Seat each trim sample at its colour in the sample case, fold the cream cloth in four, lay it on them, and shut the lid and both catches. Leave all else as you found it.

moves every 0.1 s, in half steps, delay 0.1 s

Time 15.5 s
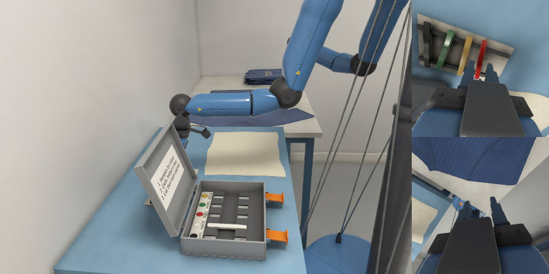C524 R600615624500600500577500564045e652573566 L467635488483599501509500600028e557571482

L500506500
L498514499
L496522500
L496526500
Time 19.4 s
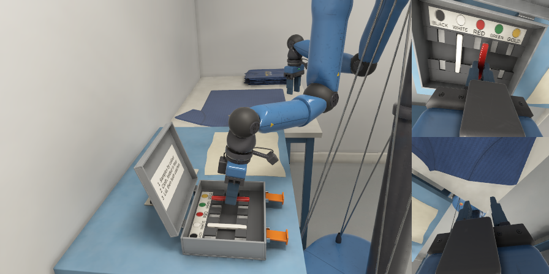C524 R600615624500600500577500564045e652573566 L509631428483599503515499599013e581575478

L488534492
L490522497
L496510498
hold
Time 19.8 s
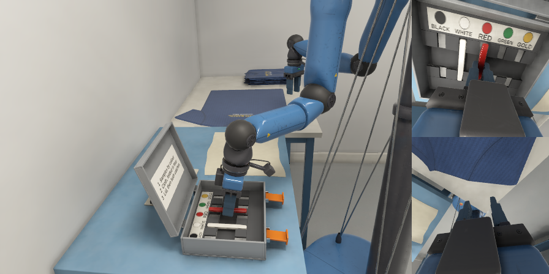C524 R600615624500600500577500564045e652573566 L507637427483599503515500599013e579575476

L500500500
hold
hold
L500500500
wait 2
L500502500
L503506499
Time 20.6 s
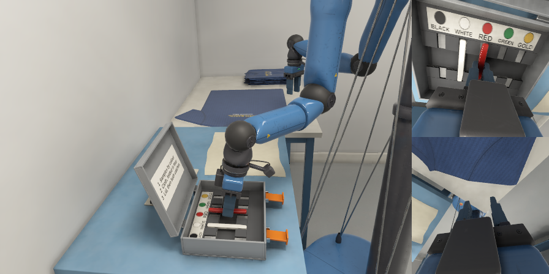C524 R600615624500600500577500564045e652573566 L507637427483599503515500599013e579575476

L503510499
L503514499
L503516499
L502514501
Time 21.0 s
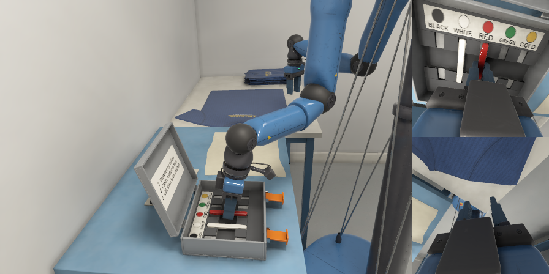C524 R600615624500600500577500564045e652573566 L508640427483599503515500599013e579575476

L500510500
L500506500
L500506500
hold
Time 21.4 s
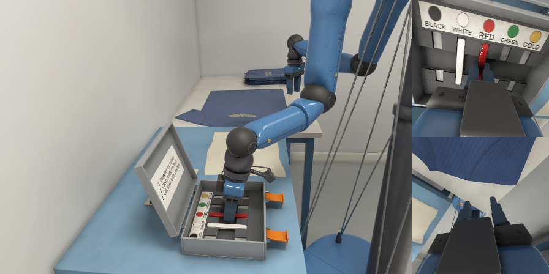C524 R600615624500600500577500564045e652573566 L508641427483599502515500599013e579575476

hold
L500502500500502500515
L500500500
hold
L500498500
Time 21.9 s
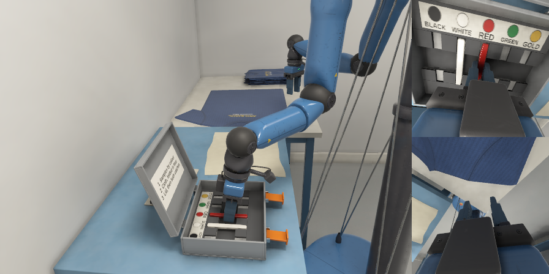C524 R600615624500600500577500564045e652573566 L508641427483599502516500599028e579575476

hold
L502496501
L502482501
L503464504500498500500
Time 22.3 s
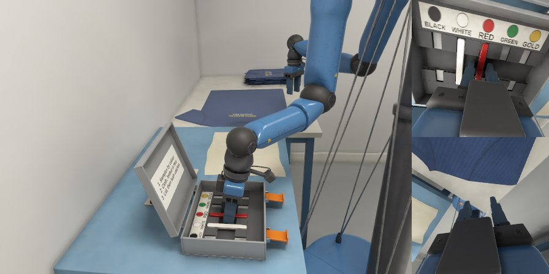C524 R600615624500600500577500564045e652573566 L508640427483599502516500599028e579575476

L500448513498498499500
L498440528496500498500
L488448552495502496500
L478466576495504493500
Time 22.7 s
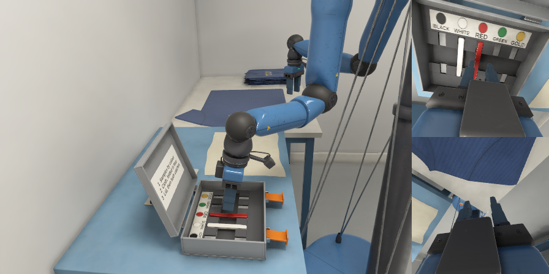C524 R600615624500600500577500564045e652573566 L508629432484599500515502599028e582575479

L468482600491504491500
L461494617492504489500
L455500623492506489500
L451500623493508488500
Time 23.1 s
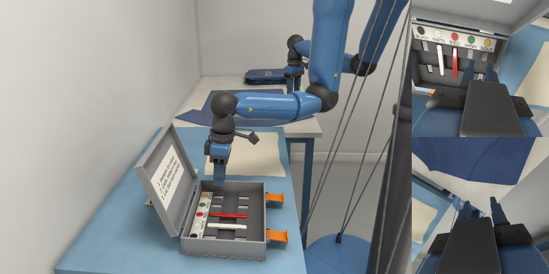C524 R600615624500600500577500564045e652573566 L500626455491599494519508598028e581575480

L446502623495508488500
L444504618495508488500
L440504600496508489500
L434506575498506490500
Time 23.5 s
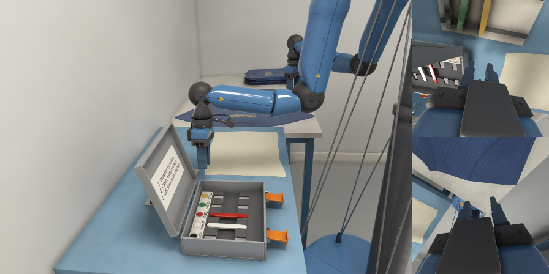C524 R600615624500600500577500564045e652573566 L489626480500599488525512596028e566574482

L428508543499504493500
L424508514
L430510483504502502500
L439512461507500508500
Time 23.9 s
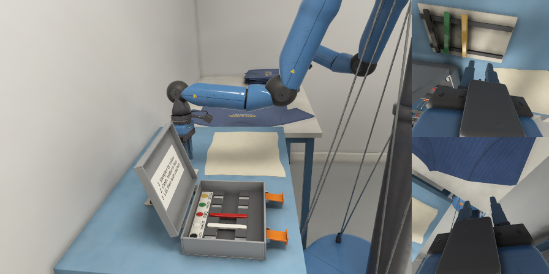C524 R600615624500600500577500564045e652573566 L473628488504599487528512595028e549568485

L458516455510498512500
L477518460508498511500
L491520473506498510500
L498522486
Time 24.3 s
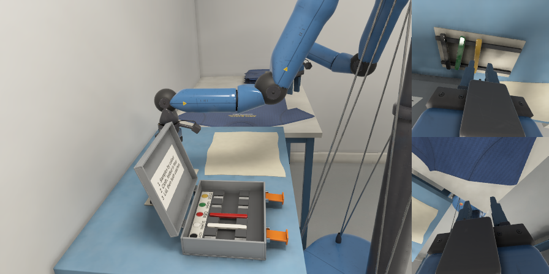C524 R600615624500600500577500564045e652573566 L465632479497600493527508596028e547567481

L503518495
L501512498
hold
hold
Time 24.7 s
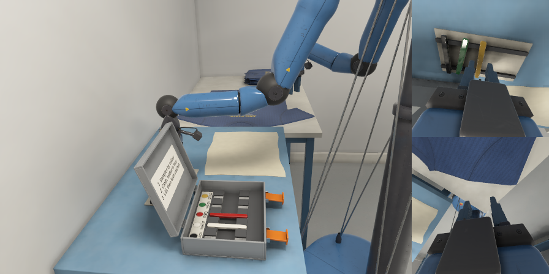C524 R600615624500600500577500564045e652573566 L465636478495600494526507596028e547567481

hold
hold
hold
L500506500
L500514500
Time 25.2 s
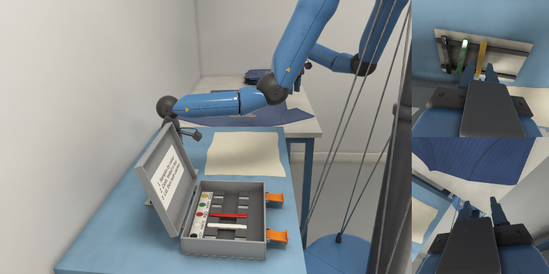C524 R600615624500600500577500564045e652573566 L465636478495600494526507596028e547567481

L499522497500498500500
L500526496
L502524496
L501516498
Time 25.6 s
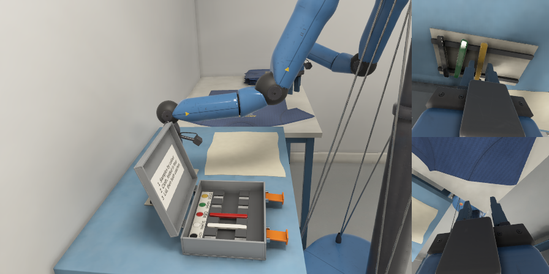C524 R600615624500600500577500564045e652573566 L465641478496600494525507596028e546567481

L498508499502498501500
hold
L500498500
L502498501500500500480
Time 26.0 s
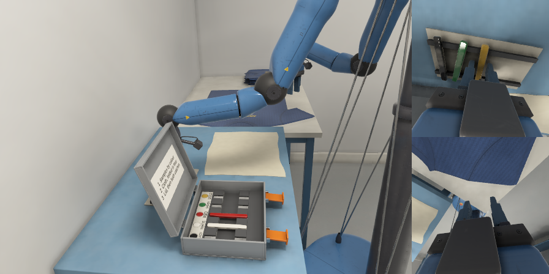C524 R600615624500600500577500564045e652573566 L465642477495600494524507597028e546567480

hold
hold
hold
hold
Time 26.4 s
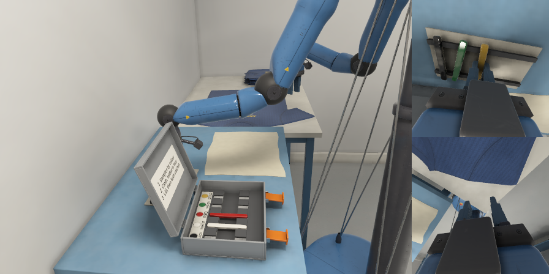C524 R600615624500600500577500564045e652573566 L465642478496600494524507597013e546567480

hold
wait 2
L500492500
L499482502
L496468505499502497500
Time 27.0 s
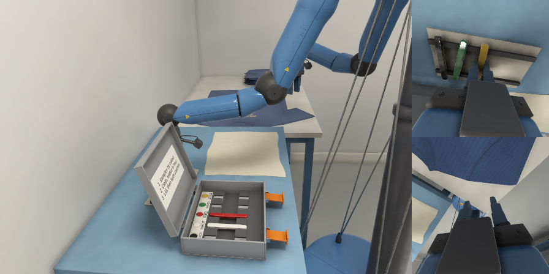C524 R600615624500600500577500564045e652573566 L465641478495600494524507597013e546567481

L493456510499504493500
L497454521500504491500
L505460531499502493500
L516470546500500496500
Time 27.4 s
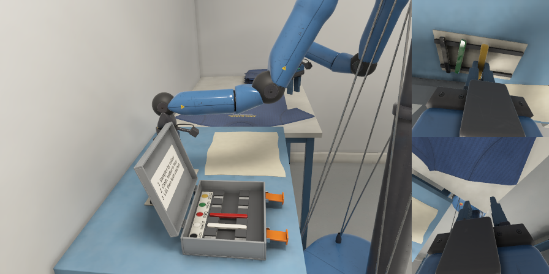C524 R600615624500600500577500564045e652573566 L464631482500600494527506596013e544566482

L525480554
L536486549501498498500
L545488531500496500500
L557492501500496500500
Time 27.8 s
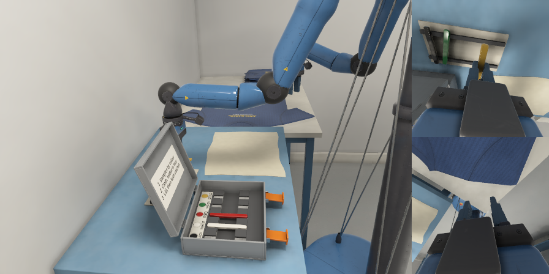C524 R600615624500600500577500564045e652573566 L472628492501600494526506597013e550569485

L566496470500496500500
L577496438500494500500
L585496417499494502500
L591498406498494504500
